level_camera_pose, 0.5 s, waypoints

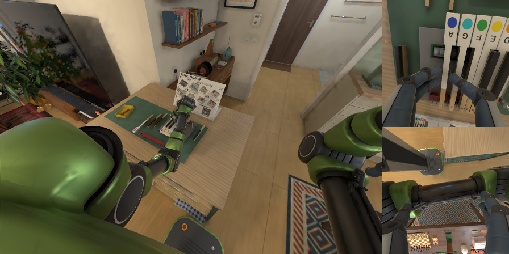R 297 216 21, 0 100 0, 50 0 87, 126, tips 0 -75 146, 12 74 147, -12 74 147. L -66 697 638, 8 100 -3, -88 8 47, 17, tips 0 17 145, 12 -17 147, -12 -17 146. Base. Head 30 48. Camera 1663, 0 75 67, 100 0 0
R574554255500600500550500587126t500500500i500500500m500500500 L483674409508600497412508547017t500500500i500500500m500500500 B500500500 E500500

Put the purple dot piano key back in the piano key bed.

L466667414508600497412509547019t500502501i500499500m500499500
